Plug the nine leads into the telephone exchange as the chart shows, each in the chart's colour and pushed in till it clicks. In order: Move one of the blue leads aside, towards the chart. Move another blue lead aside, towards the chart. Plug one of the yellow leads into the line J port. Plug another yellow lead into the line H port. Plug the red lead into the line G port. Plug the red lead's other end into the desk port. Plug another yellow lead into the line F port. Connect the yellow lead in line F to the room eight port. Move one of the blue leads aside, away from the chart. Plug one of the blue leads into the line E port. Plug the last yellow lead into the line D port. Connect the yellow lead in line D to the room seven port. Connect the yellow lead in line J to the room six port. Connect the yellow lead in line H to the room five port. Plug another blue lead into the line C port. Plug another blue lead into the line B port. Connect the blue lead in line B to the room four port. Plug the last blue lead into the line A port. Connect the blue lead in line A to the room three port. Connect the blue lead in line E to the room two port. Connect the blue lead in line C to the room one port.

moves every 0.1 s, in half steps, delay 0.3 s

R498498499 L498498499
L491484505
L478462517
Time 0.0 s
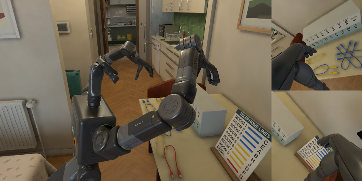C524 R571585448500600500592500539096t515488623i521606624m504606625r487607622l472604602e525581378 L507605535500600500408500461096t515512623i521394624m504394625r487393622l472396602e430592572

L462436530
L451414541
L446404547
L446406547e477474486
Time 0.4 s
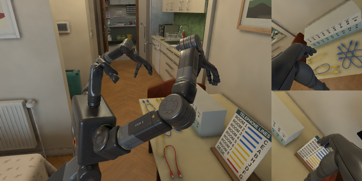C524 R571585448499600500592501539096t515488623i521606624m504606625r487607622l472604602e525580378 L504601538500600500408500461096t515512623i521394624m504394625r487393622l472396602e429591572

R499498497 L457424537
L469444524
L482468512
L492486503
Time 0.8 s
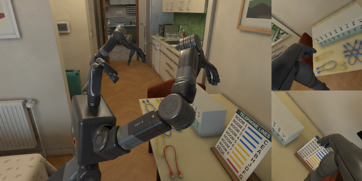C524 R571585448500600500592500539096t515488623i521606624m504606625r487607622l472604602e525581378 L493581548500600499408500461096t515512623i521394624m504394625r487393622l472396602e424588570

hold
hold
hold
hold
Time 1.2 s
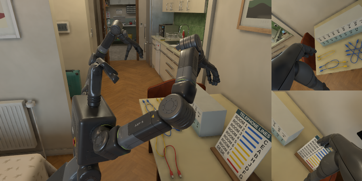C524 R571585448500600500592500539096t515488623i521606624m504606625r487607622l472604602e525581378 L490576550500600500408500461096t515512623i521394624m504394625r487393622l472396602e423585568

L497498497
L497496497
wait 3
Rm500498500
Ri498500500m500481499r500489501l500498501
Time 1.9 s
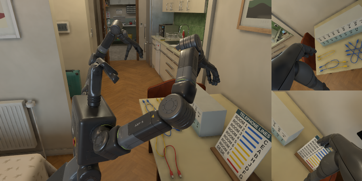C524 R571585448500600500592500539096t515488623i521606624m504606625r487607622l472604602e525581378 L490575550500600500408500461096t515512623i521394624m504394625r487393622l472396602e423585568

Ri496500500m500456485r500458494l502476507
Ri495500500m502445462r502437467l506446496
Rm502459456r503449447l507439468
Ri498500500m502482469r502477457l505461455
Rl501488464
Rm500499494r500500496l500500486
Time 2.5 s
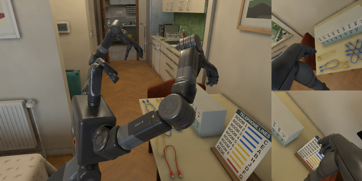C524 R571585448500600500592500539081t515488623i517606624m504561609r488563614l474577609e525581378 L490575550500600500408500461096t515512623i521394624m504394625r487393622l472396602e423585568

Rm500500495r500500498l500502495
Rr500500498l500501497e507508503
Rr500500498e518520509
Rr500500498l501500498e524528514 L499498497
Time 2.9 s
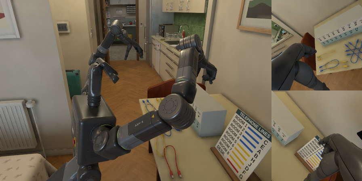C524 R571585448500600500592500539072t515488623i516605624m506543578r490540571l478538563e525581378 L490575550500600500408500461096t515512623i521394624m504394625r487393622l472396602e423585568

Rr500500498l501500499e525530519
Re524530521
Rr500500499e523530522
Rr500501499e522526526
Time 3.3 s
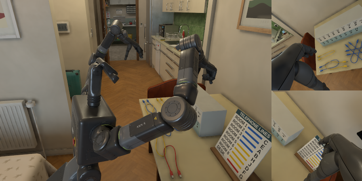C524 R571585448500600500592500539072t515488623i515605624m506544574r490540568l478539560e528584379 L490575550500600500408500461096t515512623i521394624m504394625r487393622l472396602e423585568

Rt500502500i500499500e520530525
R498508506512496503500t500507502i500493502
R497518512525494508500t500512501i500489501
R497526518539490516500t500515501i500485501
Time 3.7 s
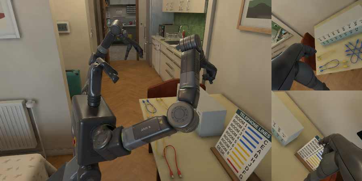C524 R571585448500600500592500539072t515488623i515605624m506544574r490540567l479539559e533590384 L490575550500600500408500461096t515512623i521394624m504394625r487393622l472396602e423585568

R497534524549488524500i500488500
R496538526554490531500t500510500i500488500
R495538528555492535500t500511500i500488500
R495536528551492538500t500512500i500488500
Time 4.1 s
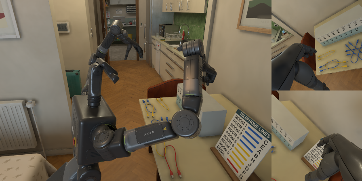C524 R570588452493598516590499543054t515500625i516593625m506544574r490540566l479539559e537599382 L490575550500600500408500461096t515512623i521394624m504394625r487393622l472396602e423585568

R496536526550494542500t500510500i500488500
R497534524547494543500t500509500i500489500
R495530524544496546500t500509500i500495500
R495524524541496549500t500502500
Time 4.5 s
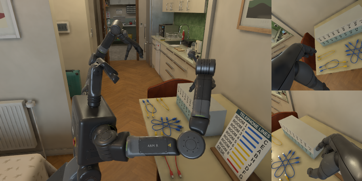C524 R569596459469580551587503549033t515513625i516578626m506544574r490540566l479539559e540616376 L490575550500600500408500461096t515512623i521394624m504394625r487393622l472396602e423585568

R495518524540496551500t501508498i501489498m500500499r500500498l500500499
R495508524538498550500t500503500i499497500m500500501r500500499l500500501
R495502524535498553500t500508498i500493498m500500499l500500499
R495498524532498554500t499498501i499504501m500500501r500500501l500500501
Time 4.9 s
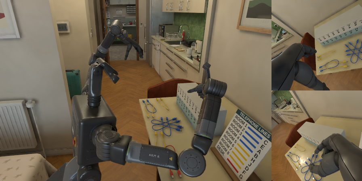C524 R567602466442539572581517556019t515523625i516569626m506543574r490540566l479539559e541637373 L490575550500600500408500461096t515512623i521394624m504394625r487393622l472396602e423585568

R495498522532498554500t499500500
R494496521531498556500e490550509
R494496521529498557500
R494496521527498556500
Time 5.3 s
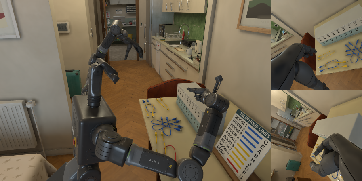C524 R566601471435501576572531562010t515529624i516563624m506543574r490540566l479539559e540646375 L490575550500600500408500461096t515512623i521394624m504394625r487393622l472396602e423585568

R492496520527496556500
R492498519526498558500
R494502521525498560500
R492506519524498557500
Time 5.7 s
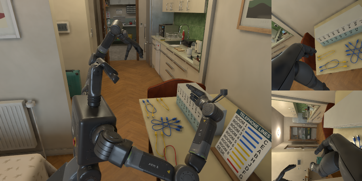C524 R565599476443458570555544571013t515527624i515567626m506543575r490540566l478539560e537657377 L490575550500600500408500461096t515512623i521394624m504394625r487393622l472396602e423585568

R492514519523498559500
R492526519522498558500
R494536519522498558500
R494548519521498560500
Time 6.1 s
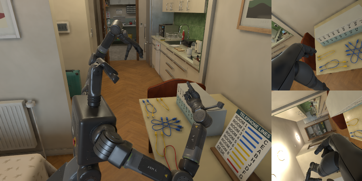C524 R565598480472423557531549582013t515527624i515567626m506543575r490540566l478539560e532669380 L490575550500600500408500461096t515512623i521394624m504394625r487393622l472396602e423585568

R492554519521498560500
R492566519521498560500
R502498494500500496500 L503498493
hold
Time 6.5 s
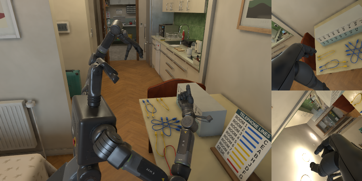C524 R565604484506410544510544589013t515527624i515567626m506543575r490540566l478539560e528675380 L490575551500600500408500461096t515512623i521394624m504394625r487393622l472396602e423584568

hold
R502504501
hold
R502492496500500500500 L502496496
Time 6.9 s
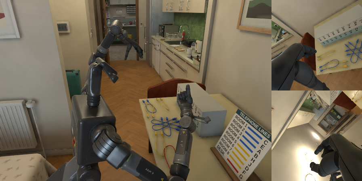C524 R565604483504410544512544589013t515527624i515567626m506543575r490540566l478539560e528675380 L490576550500600500408500461096t515512623i521394624m504394625r487393622l472396602e423585568

R500486496
R499480493
R494484493
hold
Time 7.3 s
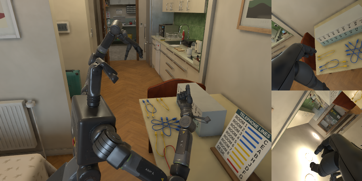C524 R565603483504410544511544589013t515527624i515567626m506543575r490540566l478539560e529675380 L490576550500600500408500461096t515512623i521394624m504394625r487393622l472396602e423585568

hold
hold
hold
R499498497e502494494
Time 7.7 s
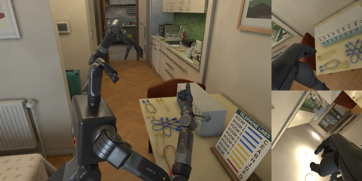C524 R565601483504410544512544589013t515527624i515567626m506543575r490540566l478539560e530672379 L490575550500600500408500461096t515512623i521394624m504394625r487393622l472396602e423585568

Re507482488
Re509478484
Re509478484
Re508480486
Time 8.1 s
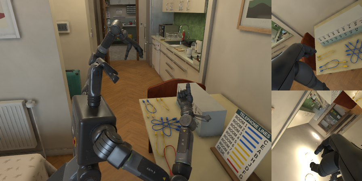C524 R565601483504410544512544589013t515527624i515567626m506543575r490540566l478539560e530671378 L490575550500600500408500461096t515512623i521394624m504394625r487393622l472396602e423585568

Re505482489
Re504482491
hold
Re506484491
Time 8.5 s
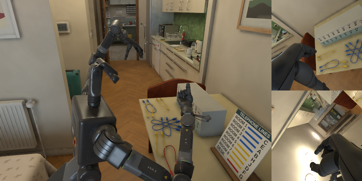C524 R565601482504410544512544589013t515527624i515567626m506543575r490540566l478539560e532667375 L490575550500600500408500461096t515512623i521394624m504394625r487393622l472396602e423585568

hold
Re506482491
hold
Re506482491
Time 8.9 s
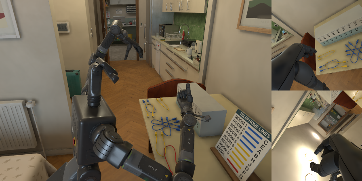C524 R565601483504410544512544589013t515527624i515567626m506543575r490540566l478539560e533663372 L490575550500600500408500461096t515512623i521394624m504394625r487393622l472396602e423585568

Re506478490
hold
Re503480493
Re506474490
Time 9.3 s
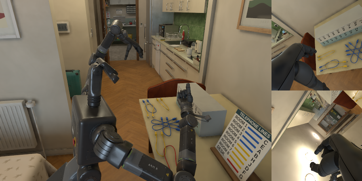C524 R565601483504410544512544589013t515527624i515567626m506543575r490540566l478539560e534660371 L490575550500600500408500461096t515512623i521394624m504394625r487393622l472396602e423585568

Re506470490
R498498499e506470490
Re506464490
Re506460490
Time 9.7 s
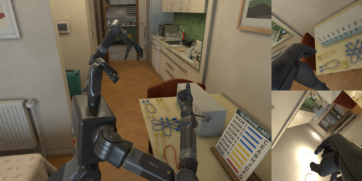C524 R565601483504410544512544589013t515527624i515567626m506543575r490540566l478539560e535656369 L490575550500600500408500461096t515512623i521394624m504394625r487393622l472396602e423585568

hold
hold
hold
hold
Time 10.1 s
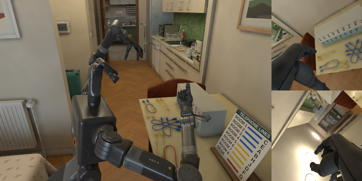C524 R565601483504410544512544589013t515527624i515567626m506543575r490540566l478539560e536648367 L490575550500600500408500461096t515512623i521394624m504394625r487393622l472396602e423585568

hold
R498500499499498502500
R498502504498498506500
R503506510496496509500
R504512517494494515500
R506514522492492520500
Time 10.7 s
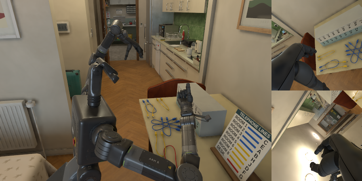C524 R565601483505411545511545589013t515527624i515567626m506543575r490540566l478539560e536647367 L490575550500600500408500461096t515512623i521394624m504394625r487393622l472396602e423585568

R506520528489492526500e507502516
R509524532487492531500e507506520
R510530534487490538500e506502522
R508532538485490543500e507496525
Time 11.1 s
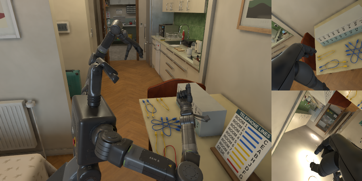C524 R567604486512413549502549587013t515527624i515567626m506543575r490540566l478539560e537646368 L490575550500600500408500461096t515512623i521394624m504394625r487393622l472396602e423585568

R508538540483492547500
R509544541483494552500
R509548541482496555500e511496532
R508552540480500559500e511492532
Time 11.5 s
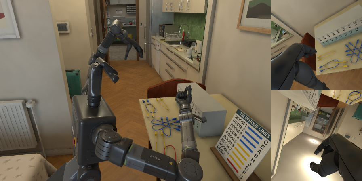C524 R570611495531425558482555581013t515527624i515567626m506543575r490540566l478539560e539646373 L490575550500600500408500461096t515512623i521394624m504394625r487393622l472396602e423584568

R506554537481504562500e509492536
R504556534483508564500e508492538
R501556529482512566500e508492538
R501558524483516569500e508494540
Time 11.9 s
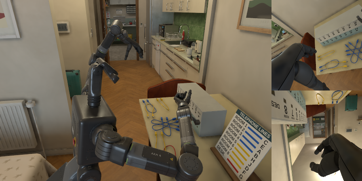C524 R573623504555451568457553573013t515527624i515567626m506543575r490540566l478539560e541646379 L490575550500600500408500461096t515512623i521394624m504394625r487393622l472396602e423585568

R499556519485522568500e507492542
R497552514486528566500e505492541
R494550510487532564500e502490542
R490546504490536561500e502490542
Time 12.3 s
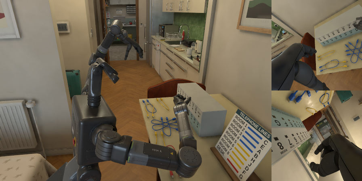C524 R574637511575492566441537571013t515527624i515567626m506543575r490540566l478539560e542645388 L490575550500600500408500461096t515512623i521394624m504394625r487393622l472396602e423585568

R489540500492542557500e500490541
R487536499493544553500e500492541
R486528497497546550500e500490541
R483526493498548547500e499492539
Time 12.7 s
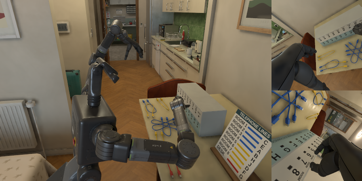C524 R573652513581540543448515584013t515527624i515567626m506543575r490540566l478539560e543643399 L490575550500600500408500461096t515512623i521394624m504394625r487393622l472396602e423585568

R483518493499548540500e498490538
R483516493500548537500e496490537
R484512491502548531500e495490533
R484508491505546526500e496490531
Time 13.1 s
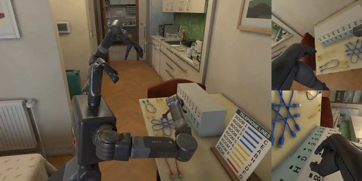C524 R571659512573566517473505596013t515527624i515567626m506543575r490540566l478539560e543641405 L490575550500600500408500461096t515512623i521394624m504394625r487393622l472396602e423585568

R486506492504544523500e495492533
R487504495503540519500e495492528
R488500493505538515500e494492526
R490498494505534513500e496494520
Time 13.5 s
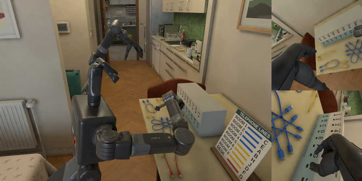C524 R567663510557582495507501600013t515527624i515567626m506543575r490540566l478539560e542639412 L490575550500600500408500461096t515512623i521394624m504394625r487393622l472396602e423585568

R491496494504528510500e497496518
R493498495504522506500e496496516
R495496496503516503500
R494498498501510503500
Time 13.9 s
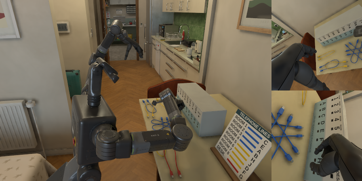C524 R564664508543589484535500594013t515527624i515567626m506543575r490540566l478539560e541638417 L490575550500600500408500461096t515512623i521394624m504394625r487393622l472396602e423584568

R494500498501506503500
R499498497
R500498496500500500500
hold
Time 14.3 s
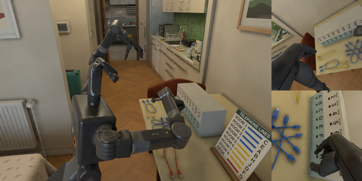C524 R563664508538590480547500588013t515527624i515567626m506543575r490540566l478539560e541637419 L490575550500600500408500461096t515512623i521394624m504394625r487393622l472396602e423584568

R499496497
R490496494
R466498482
R449498473
R448498474
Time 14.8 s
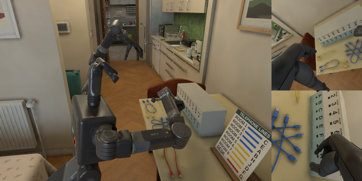C524 R563664508537591480548500588013t515527624i515567626m506543575r490540566l478539560e541637419 L490575550500600500408500461096t515512623i521394624m504394625r487393622l472396602e423584568

R459498479
R479498487
hold
hold
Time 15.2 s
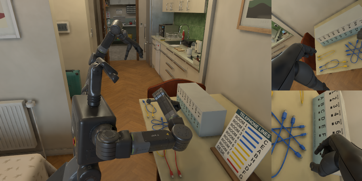C524 R554664503537591480547500588013t515527624i515567626m506543575r490540566l478539560e541638417 L490575550500600500408500461096t515512623i521394624m504394625r487393622l472396602e423584568

hold
hold
hold
R497496497
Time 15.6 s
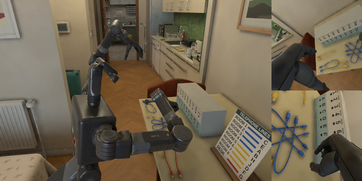C524 R552664502537591480548500588013t515527624i515567626m506543575r490540566l478539560e541639416 L490575550500600500408500461096t515512623i521394624m504394625r487393622l472396602e423584568

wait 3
B500501500
B501506498
B503514494
B506523490
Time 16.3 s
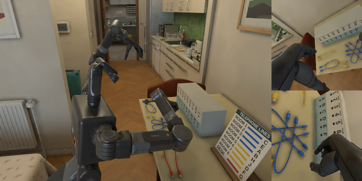C524 R551663502537591480548500588013t515527624i515567626m506543575r490540566l478539560e541639416 L490575550500600500408500461096t515512623i521394624m504394625r487393622l472396602e423584568

B508530487
B510537485
B511544482
B513550479
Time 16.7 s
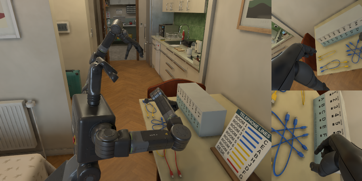C524 R551663505537591480549500587013t515527624i515567626m506543575r490540566l478539560e540639420 L491575554500600500407500463096t515512623i521394624m504394625r487393622l472396602e424584574

B515554477
B515557477
B516560475
B516562474
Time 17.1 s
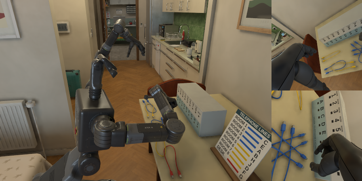C524 R552663517535591477554500584013t515527624i515567626m506543575r490540566l478539560e536639433 L494575569500600500405500468096t515512623i521394624m504394625r487393622l472396602e428584593

R497496497 B517563474
B516561474
B516559475
B515557476
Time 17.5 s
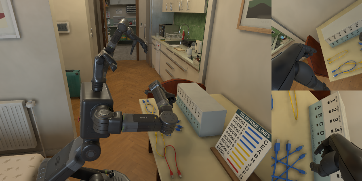C524 R554663535534591475560500580013t515527624i515567626m506543575r490540566l478539560e532639451 L500575591500600500403500475096t515512623i521394624m504394625r487393622l472396602e436584619

B514553478
B513548480
B512543482
B509536485
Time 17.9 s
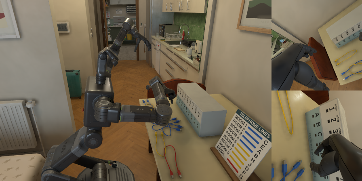C524 R557663552532591472566500575013t515527624i515567626m506543575r490540566l478539560e529639470 L508575612500600500402500482096t515512623i521394624m504394625r487393622l472396602e446584644

B507530487
B505521491
B504513494
B502505498
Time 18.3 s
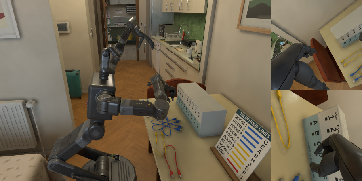C524 R561664565530591470570500571013t515527624i515567626m506543575r490540566l478539560e527639486 L516576628500600500401500488096t515512623i521394624m504394625r487393622l472396602e456584665

hold
hold
hold
hold
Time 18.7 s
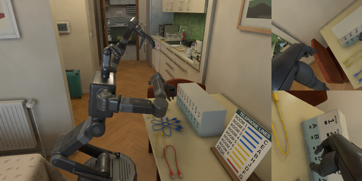C524 R562663568529591470571500570013t515527624i515567626m506543575r490540566l478539560e527639488 L517575632500600500401500490096t515512623i521394624m504394625r487393622l472396602e458584668

hold
hold
hold
hold
